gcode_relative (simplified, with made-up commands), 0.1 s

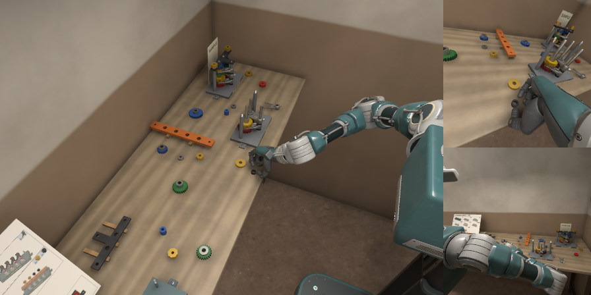R 488 -157 16, 23 26 -94, 77 -64 1, 13, tips 17 27 106, 18 67 107, 6 43 74, -10 40 66, -21 39 60. Base. Camera 311 543 924, 27 -62 -74, -92 -40 0

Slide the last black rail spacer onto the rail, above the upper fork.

G91 G1 X1.0 Y-0.1 Z-4.3 A0.0 B0.0 C0.0 S13.6
